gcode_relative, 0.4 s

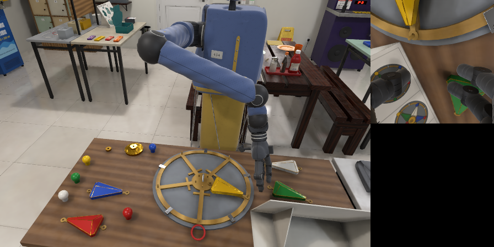R 755 242 78, 37 24 -90, -91 27 -30, 63, tips 0 -44 176, 15 46 178, -15 35 178. Base. Camera 1482 83 830, -80 -19 -57, -24 97 1

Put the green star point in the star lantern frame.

G91 G1 X-17.8 Y81.4 Z7.5 A-8.8 B13.8 C-1.7 S62.4
M100 (base) 0.1 -0.1 -0.1
